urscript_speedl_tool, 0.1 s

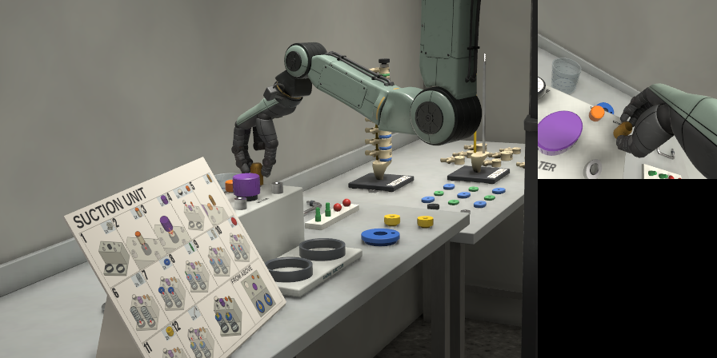R -42 386 1864, -2 100 -1, -74 -1 67, 28, tips 19 32 148, 31 79 150, 8 79 150, -13 48 79. Base. Camera 568, -1 22 98, 100 4 0

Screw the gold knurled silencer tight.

speedl(in_tool([0.000, 0.000, 0.000, -0.02, 0.00, -0.78]), a=5)
rq_move(193)
set_thumb([0.000, 0.000, 0.000])
set_index([0.000, 0.000, 0.000])
set_middle([0.000, 0.000, 0.000])
set_ring([0.000, 0.000, 0.000])
set_base([0.000, 0.000, 0.00])
